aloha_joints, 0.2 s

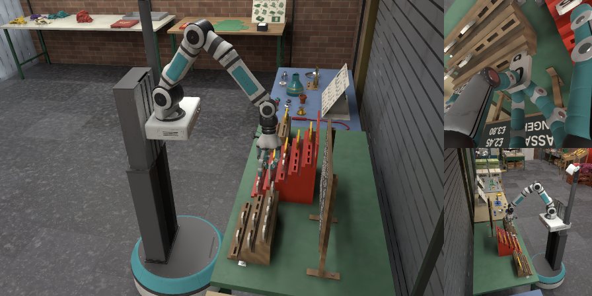R joints 19 27 110 -20 36 2, 547 -224 241, 6 -24 -97, 99 -8 8, 5, tips 0 -10 146, 92 -30 144, 6 9 147, -6 9 146, -89 -29 145. Torso joints 796. Base. Camera 569 -1501 1144, -15 83 -54, 99 15 -5
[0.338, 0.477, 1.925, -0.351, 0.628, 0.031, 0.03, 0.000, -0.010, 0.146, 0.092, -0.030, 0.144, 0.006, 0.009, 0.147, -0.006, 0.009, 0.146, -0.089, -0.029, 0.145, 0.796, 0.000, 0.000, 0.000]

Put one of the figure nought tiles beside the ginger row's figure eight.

[0.241, 0.493, 1.867, -0.328, 0.700, 0.097, 0.00, 0.000, 0.003, 0.138, 0.090, -0.029, 0.145, -0.001, -0.002, 0.139, 0.001, -0.002, 0.139, -0.089, -0.029, 0.145, 0.796, 0.000, 0.000, 0.000]
